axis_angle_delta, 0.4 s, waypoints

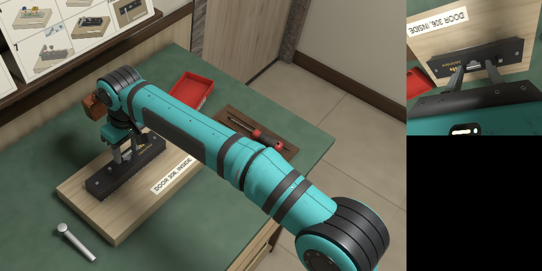R 822 15 119, 0 0 -100, -6 100 0, 50. Base. Camera 250 427 992, 41 -52 -75, -72 -69 8

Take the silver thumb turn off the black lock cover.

position: 0.0 0.0 -1.2; rotation: 0.14 -0.95 -0.27 0.1
